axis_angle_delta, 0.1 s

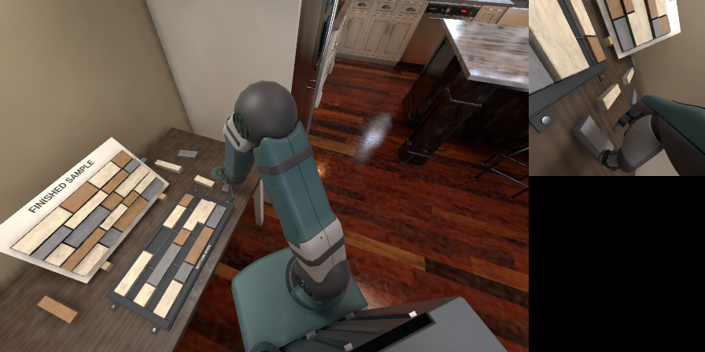R 550 134 872, 34 -31 -89, 67 74 0, 22, tips 15 21 124, 15 73 125, 6 43 75. Base. Camera 11 149 1573, 57 -20 -80, -33 -94 0

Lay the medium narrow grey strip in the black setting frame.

position: 0.0 -0.1 -1.9; gripper: 2.2; thumb: 0.0 0.0 0.0; index: 0.0 0.0 0.0; middle: 0.0 0.0 0.0
